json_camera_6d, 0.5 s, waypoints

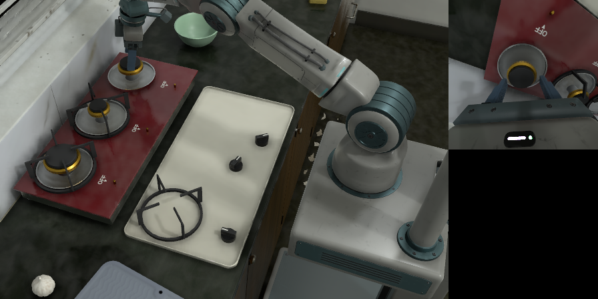R -264 -258 1492, -18 68 71, 19 73 -66, 69. Camera 1067, 1 -67 -74
{"arm": {"position": [-0.264, -0.258, 1.492], "rotation": [0.965, -0.017, 0.263, 0.191, 0.730, -0.656], "gripper": 0.069}}

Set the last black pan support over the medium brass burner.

{"arm": {"position": [-0.218, -0.192, 1.411], "rotation": [0.961, -0.074, 0.268, 0.237, 0.721, -0.651], "gripper": 0.048}}
